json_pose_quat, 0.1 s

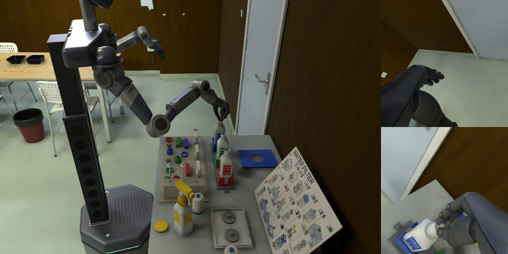R 618 -175 207, 4 1 -100, 100 6 4, 1, tips 15 39 125, 24 55 126, 6 54 125, -10 42 58, -22 41 53. L 412 500 313, 0 0 -100, -79 -62 0, 96, tips 15 12 123, 21 -106 124, 4 -106 125, -13 -107 122, -28 -104 102. Base. Camera 104 -1419 986, 23 82 -53, 96 -27 0
{"right": {"position": [0.618, -0.175, 0.207], "rotation": [0.013, 0.685, 0.728, 0.016], "gripper": 0.001, "thumb": [0.015, 0.039, 0.125], "index": [0.024, 0.055, 0.126], "middle": [0.006, 0.054, 0.125], "ring": [-0.010, 0.042, 0.058], "little": [-0.022, 0.041, 0.053]}, "left": {"position": [0.412, 0.500, 0.313], "rotation": [0.000, 0.899, -0.437, -0.001], "gripper": 0.096, "thumb": [0.015, 0.012, 0.123], "index": [0.021, -0.106, 0.124], "middle": [0.004, -0.106, 0.125], "ring": [-0.013, -0.107, 0.122], "little": [-0.028, -0.104, 0.102]}, "base": [0.000, 0.000, 0.000]}

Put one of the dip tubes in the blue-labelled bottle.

{"right": {"position": [0.618, -0.175, 0.208], "rotation": [0.013, 0.686, 0.728, 0.016], "gripper": 0.003, "thumb": [0.015, 0.037, 0.125], "index": [0.024, 0.056, 0.126], "middle": [0.006, 0.056, 0.125], "ring": [-0.011, 0.042, 0.058], "little": [-0.021, 0.040, 0.053]}}
